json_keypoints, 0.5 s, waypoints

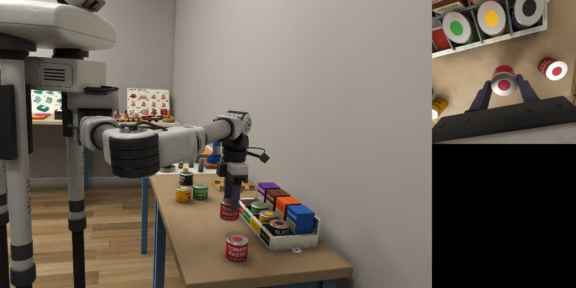R 632 2 98, 0 0 -100, 32 -95 0, 53. Base. Camera 621 -958 452, -4 98 -20, 100 6 6
{"arm": {"points": [632.5, 2.8, 217.9, 620.1, 36.9, 97.9, 643.8, -32.2, 98.0]}, "base": [0.0, 0.0, 0.000]}

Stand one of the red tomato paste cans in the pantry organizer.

{"arm": {"points": [679.3, 162.6, 244.3, 667.7, 195.6, 124.3, 690.4, 129.4, 124.3]}, "base": [-0.1, 0.1, 0.000]}
